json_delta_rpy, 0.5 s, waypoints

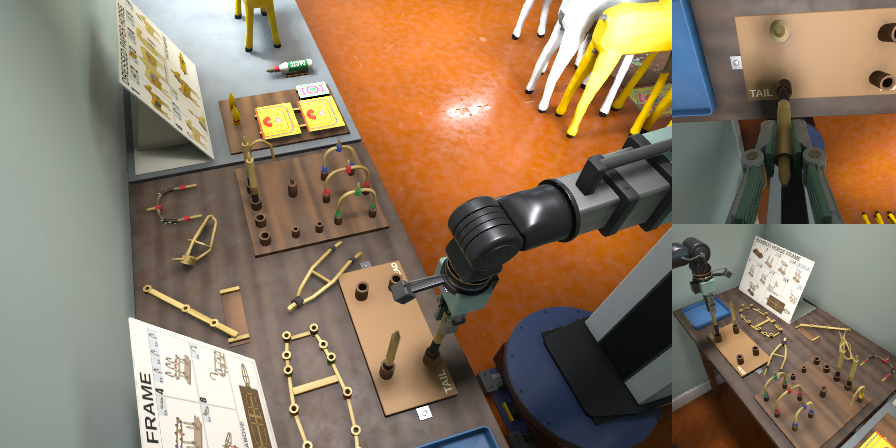R 590 17 171, 0 0 -100, -1 -100 0, 14. Base. Camera 884 317 884, -20 -59 -79, -96 29 3

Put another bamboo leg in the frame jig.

{"arm": {"position": {"x": -1.2, "y": -0.2, "z": -10.3}, "rotation": {"roll": 0.1, "pitch": 0.1, "yaw": 0.6}, "grip": 0.00}, "base": {"forward": -0.4, "left": 0.0, "turn_left": 0.0}}
